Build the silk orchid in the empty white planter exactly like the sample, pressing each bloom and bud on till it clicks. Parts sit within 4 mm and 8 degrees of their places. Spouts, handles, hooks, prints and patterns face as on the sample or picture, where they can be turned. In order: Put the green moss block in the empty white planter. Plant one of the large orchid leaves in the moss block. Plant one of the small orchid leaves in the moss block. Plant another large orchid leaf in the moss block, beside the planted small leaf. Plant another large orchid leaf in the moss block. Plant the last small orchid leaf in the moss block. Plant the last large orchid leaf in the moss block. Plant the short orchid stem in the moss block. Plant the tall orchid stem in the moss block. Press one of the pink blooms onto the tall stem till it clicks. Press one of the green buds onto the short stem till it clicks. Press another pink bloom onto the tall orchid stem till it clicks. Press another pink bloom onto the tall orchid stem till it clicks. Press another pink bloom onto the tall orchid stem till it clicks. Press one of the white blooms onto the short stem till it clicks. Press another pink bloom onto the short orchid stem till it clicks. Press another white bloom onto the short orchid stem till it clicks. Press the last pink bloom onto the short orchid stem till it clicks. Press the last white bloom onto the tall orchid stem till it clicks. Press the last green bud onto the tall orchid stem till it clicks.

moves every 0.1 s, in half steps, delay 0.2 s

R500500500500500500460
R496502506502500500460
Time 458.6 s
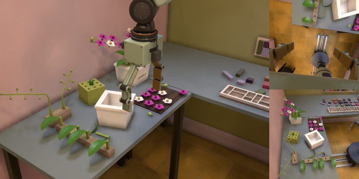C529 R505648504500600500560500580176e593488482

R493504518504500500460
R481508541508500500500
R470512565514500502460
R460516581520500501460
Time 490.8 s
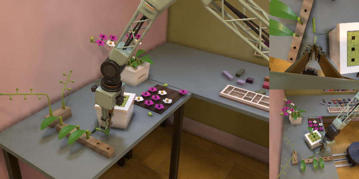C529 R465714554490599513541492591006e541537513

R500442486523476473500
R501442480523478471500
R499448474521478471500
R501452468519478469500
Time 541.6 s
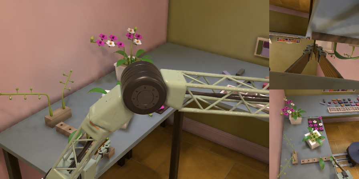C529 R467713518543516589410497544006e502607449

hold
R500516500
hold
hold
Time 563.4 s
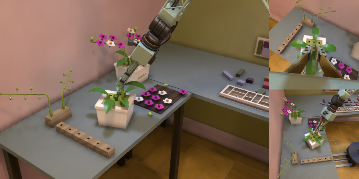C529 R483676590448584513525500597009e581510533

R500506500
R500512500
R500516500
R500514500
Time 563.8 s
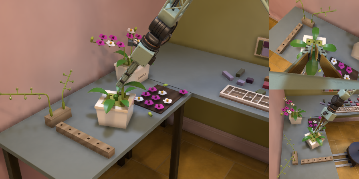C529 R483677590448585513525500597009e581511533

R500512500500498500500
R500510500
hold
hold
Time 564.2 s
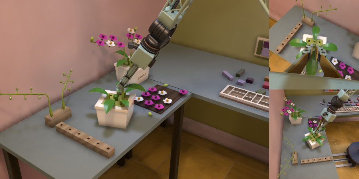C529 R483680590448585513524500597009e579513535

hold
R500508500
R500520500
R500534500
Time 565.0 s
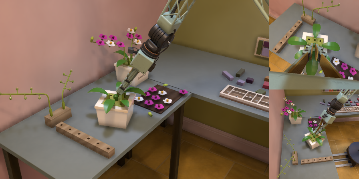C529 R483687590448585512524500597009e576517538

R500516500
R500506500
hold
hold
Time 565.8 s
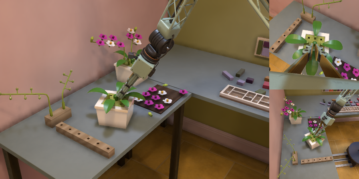C529 R483691590448584513524500597009e574519539

hold
hold
hold
hold
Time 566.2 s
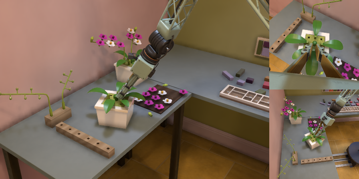C529 R483692590448585513524500597016e574520539

hold
R506488498
R516474496498500500506
R528452493498502500500
R532438491
R518426487500502498500
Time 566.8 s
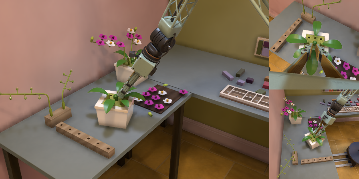C529 R486687590448584512524501597016e578516538

R500422486498502496500
R464432485498502496500
R434446486
R408464489500502498500
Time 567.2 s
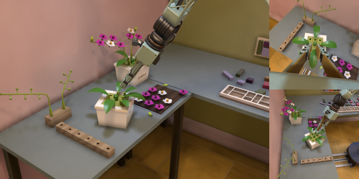C529 R486671587449585513526501597022e585506529

R396482493
R390498497498504500500
R388518499498506498500
R392532505498510498500
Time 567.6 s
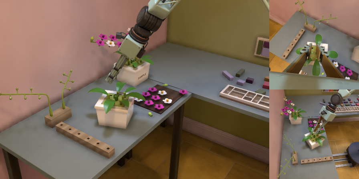C529 R466667585451586513527501596022e575511526

R398542507498514498500
R404548511496516496500
R410546513496518496500
R410546515496520494500
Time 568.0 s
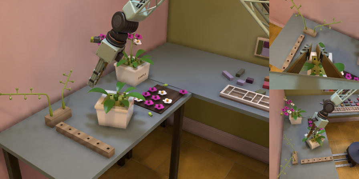C529 R446674587457589514536503593022e560524527

R406546517496524494500
R403546521498526492500
R409552523498524494500
R421556522500520496500
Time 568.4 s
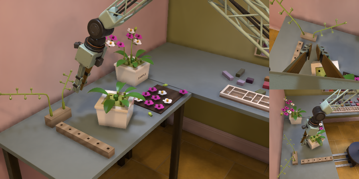C529 R427683590466593516550503587022e544543529

R441558520500514498500
R458552513502508500500
R478540511
R490526506
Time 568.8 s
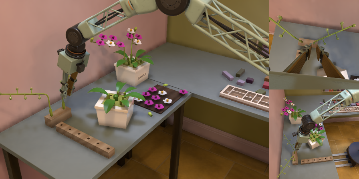C529 R414694594473595518559501581022e532563530

R496512504
R500504502
R500500500500502502500
hold
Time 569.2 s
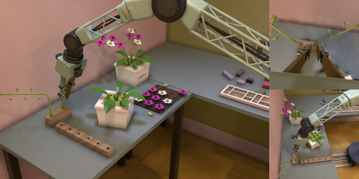C529 R412697595472594519559502580022e530566531

hold
R498510502500498500500
R494522504
R490534508
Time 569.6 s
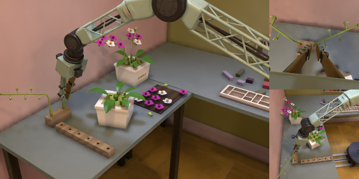C529 R412698595471594519560502580022e530566531

R488536508
R492528506
R494516504
R498506502
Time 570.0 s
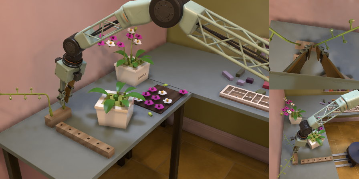C529 R410705597472594519559502580022e528572533

hold
hold
R500500498500500500478
hold
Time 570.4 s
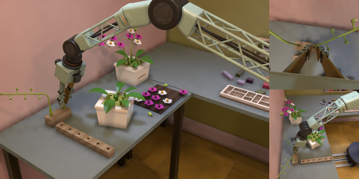C529 R410705597471594519559502580022e528573533

R500500500
hold
hold
hold
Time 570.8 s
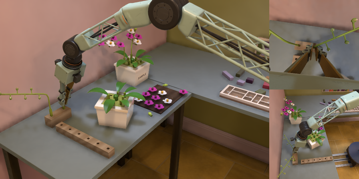C529 R410705597471594519559502580009e528573533

hold
hold
R500484500
R500468500
R500444500
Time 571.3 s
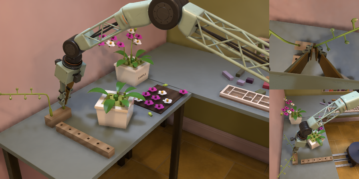C529 R410705597471594519559502580008e528572533

R500436500
R504440500500498500500
R510450502500496500500
R530452507502492502500
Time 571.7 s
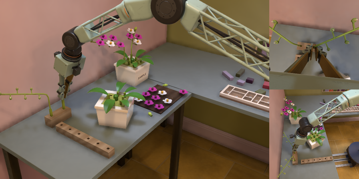C529 R410693597471594519559502581008e531566531

R552436511502488504500
R574422512504486504500
R584422514502486502500
R590424515502488500500
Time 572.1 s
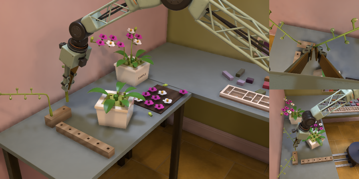C529 R419681599466592520553501585008e540549531

R593426517502488500500
R597434517502486500500
R603446517500486498500
R608464515498484494500
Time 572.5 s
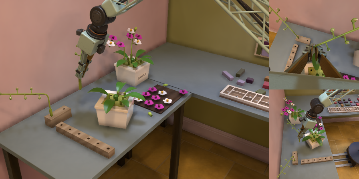C529 R438666602462590519545500589008e557529531

R612484509498480492500
R602518503496478490500
R590548497496480488500
R562564496494484490500
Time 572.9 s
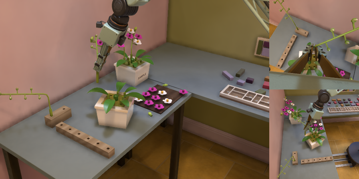C529 R461662604461591515533499594008e571518533

R538562495496490492500
R516546498498494494500
R506530498
R502514498
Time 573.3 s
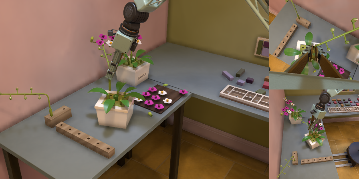C529 R470674603464593509525500597008e571521538

hold
hold
hold
R500508502498498500500
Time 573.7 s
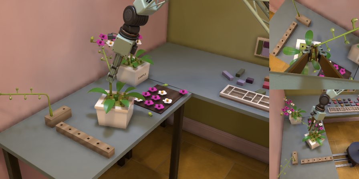C529 R470675603465593509524500597008e570521538

R500514502498498502500
R500520502
R500518500498500502500
R502516500
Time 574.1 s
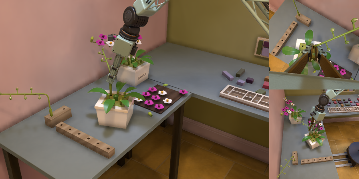C529 R470678603465593508524501597008e570523539

R500514502
R500510500
hold
hold
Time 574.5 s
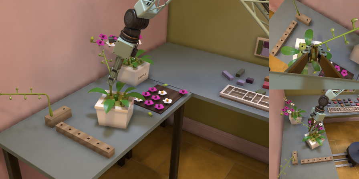C529 R470680603464593507524502597008e569524540

hold
R500516500
R500528500
R498544500
R498554500
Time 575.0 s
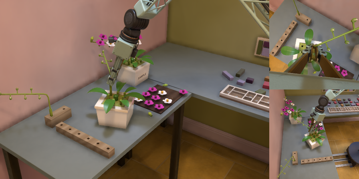C529 R470681603464593507524501597008e569525541

R498556500
R500550500
R500536500
R500526500
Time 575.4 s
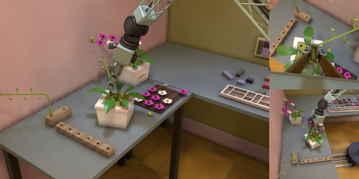C529 R470690603465593507523502597008e566530543

hold
R500526500
hold
hold
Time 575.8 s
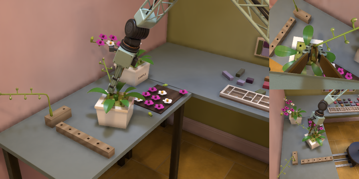C529 R470691603464593507523502597008e566530544

R498520500
R498514500
R500508500
R500504500500500500510
R500504500500500498507
hold
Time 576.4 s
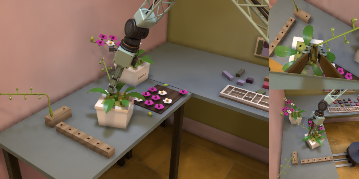C529 R470691603464593507524502597009e566529543

R500500500
hold
hold
hold
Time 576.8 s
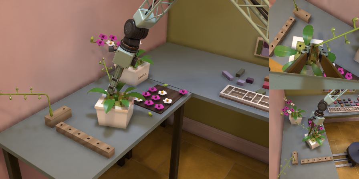C529 R470691603465593507524501597016e565530543

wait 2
R506486498
R512470498500500500506
R520448495
R524438495
R526426493
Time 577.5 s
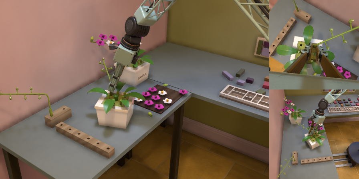C529 R472685603464593507524501597016e569526542

R528418491
R530408487498502498500
R530396483500504498500
R521390475500504498500
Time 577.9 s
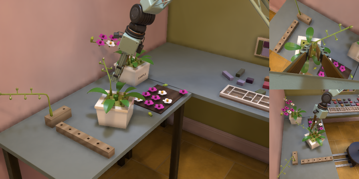C529 R478669601464593508524501597022e578515536

R509392466498504498500
R487408452498504498500
R464432441498506496500
R436472434500506496500
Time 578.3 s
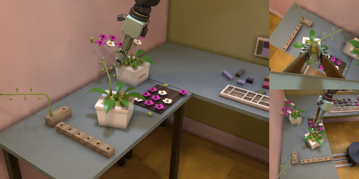C529 R480647594464593509527501596022e587503525

R416508432500506498500
R408538435500506500500
R408550439500506500500
R412558442
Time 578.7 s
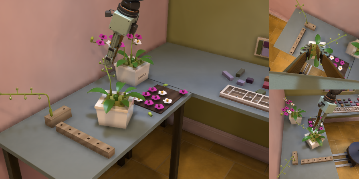C529 R465646581467594511532500595022e578505518

R414560444500502502500
R415564448500502502500
R415566454500504502500
R411570477500508502500
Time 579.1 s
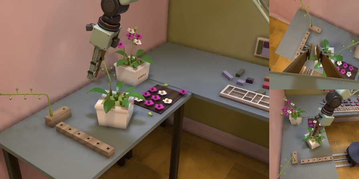C529 R448658570468594512535500594022e563515515

R410572501500512504500
R409572521500516504500
R407572527500518502500
R409570529502518502500
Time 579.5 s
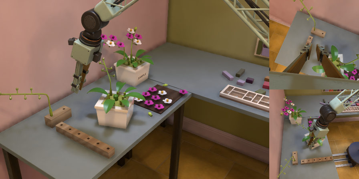C529 R430672568470594514542500591022e547531515

R409572531504518504500
R413570530504516504500
R419566528504516506500
R433558524504514506500
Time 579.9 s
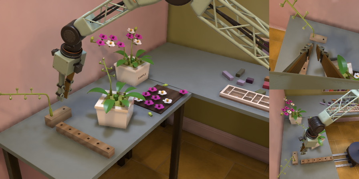C529 R412686574474595518553499585022e531554518

R449548519504510506500
R468534513
R482522511504502504500
R492510506
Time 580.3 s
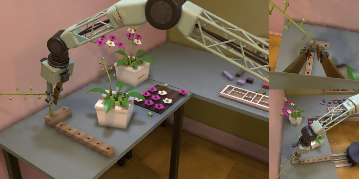C529 R401696577475595520559498580022e523571520

hold
hold
R500500500500500502500
R500500500
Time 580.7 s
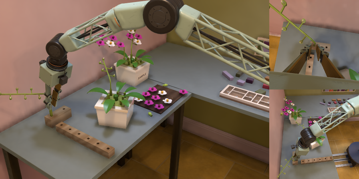C529 R400698578474594522560498580022e522572519

R500500502
R498510504
R494522506
R490532508
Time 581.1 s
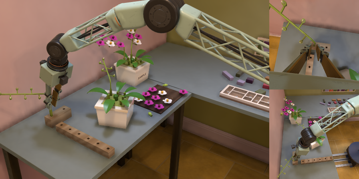C529 R400698578473594522560498580022e522572520

R488534508
R492528506
R494518504
R498508502
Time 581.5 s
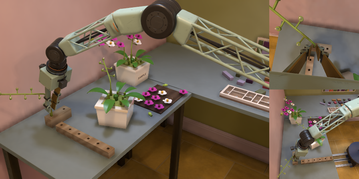C529 R398705580474594522560498580022e520578521

hold
R500500500500500500478
hold
hold
